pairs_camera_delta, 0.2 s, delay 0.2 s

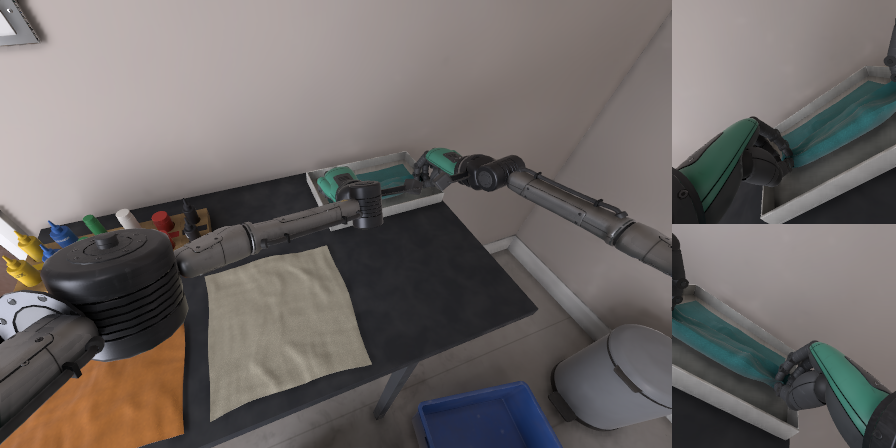R 211 -104 746, -20 40 90, -31 -89 33, 0, tips 17 42 123, 22 55 122, 4 45 115, -10 42 60, -22 40 55. L 15 -58 699, -7 36 93, 32 89 -32, 0, tips 18 -42 123, 22 -56 124, 4 -44 114, -10 -40 66, -21 -39 60. Base. Head -9 41. Camera 511, 2 -68 -74

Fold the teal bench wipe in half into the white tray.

R: position x=-4 y=-3 z=+12 rotation rx=-1.4 ry=+0.5 rz=-0.5 thumb thumb_x=+1 thumb_y=+13 thumb_z=-5 index index_x=-2 index_y=-10 index_z=-5 middle middle_x=+1 middle_y=-4 middle_z=-3 ring ring_x=+0 ring_y=+0 ring_z=+0 little little_x=+0 little_y=+0 little_z=+0 | L: position x=-4 y=-2 z=+12 rotation rx=-1.4 ry=+0.6 rz=-0.5 thumb thumb_x=+1 thumb_y=-12 thumb_z=-5 index index_x=-1 index_y=+11 index_z=-5 middle middle_x=+1 middle_y=+3 middle_z=-1 ring ring_x=+0 ring_y=+0 ring_z=+0 little little_x=+0 little_y=+0 little_z=+0 | base forward=+0 left=+0 turn_left=+0.0 | head pan=-0.2 tilt=+0.0
